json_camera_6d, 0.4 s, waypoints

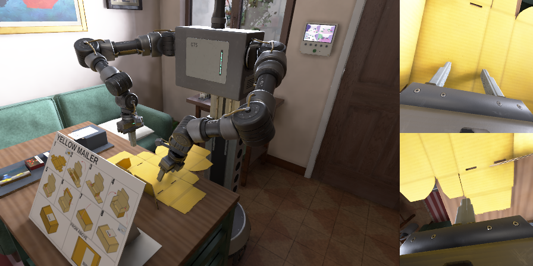R -308 49 1096, 2 91 41, -59 35 -73, 0. L -141 171 993, -38 67 63, 58 -35 73, 70. Base. Camera 629, 4 -89 -46
{"right": {"position": [-0.308, 0.049, 1.096], "rotation": [0.807, 0.228, -0.545, -0.591, 0.346, -0.729], "gripper": 0.000}, "left": {"position": [-0.141, 0.171, 0.993], "rotation": [-0.714, -0.650, 0.260, 0.585, -0.349, 0.732], "gripper": 0.070}, "base": [0.000, 0.000, 0.000]}

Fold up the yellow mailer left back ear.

{"right": {"position": [-0.304, 0.081, 1.156], "rotation": [0.807, 0.292, -0.514, -0.590, 0.350, -0.728], "gripper": 0.001}, "left": {"position": [-0.140, 0.177, 0.996], "rotation": [-0.716, -0.645, 0.267, 0.586, -0.349, 0.731], "gripper": 0.070}, "base": [0.000, 0.000, 0.000]}
